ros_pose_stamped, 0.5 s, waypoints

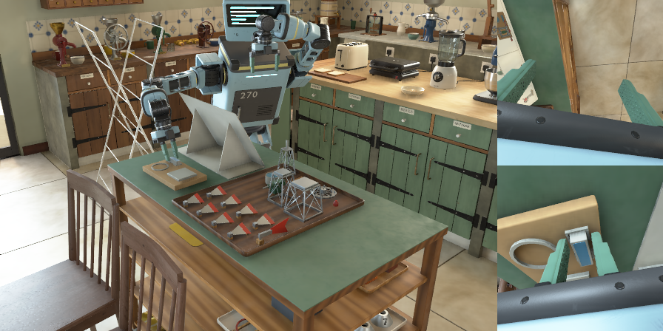R 558 -564 925, 31 13 -94, -34 94 1, 31. L 360 -65 1216, 0 0 -100, 0 100 0, 110. Base. Camera 2428 -905 1692, -86 32 -40, 35 94 -1
right_pose: {position: {x: 0.5575, y: -0.5635, z: 0.9246}, orientation: {x: -0.171, y: 0.971, z: 0.036, w: 0.164}}
right_gripper: {position: 0.0308}
left_pose: {position: {x: 0.3601, y: -0.0652, z: 1.2158}, orientation: {x: -0.001, y: 1.000, z: 0.000, w: 0.000}}
left_gripper: {position: 0.1100}
base: {forward: 0.0000, left: 0.0000, turn_left: 0.000}

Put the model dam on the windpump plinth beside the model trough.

right_pose: {position: {x: 0.5322, y: -0.6016, z: 1.0881}, orientation: {x: 0.098, y: 0.991, z: 0.053, w: 0.069}}
left_pose: {position: {x: 0.3599, y: -0.0652, z: 1.2159}, orientation: {x: 0.000, y: 1.000, z: 0.000, w: 0.001}}
base: {forward: 0.0002, left: 0.0001, turn_left: 0.000}
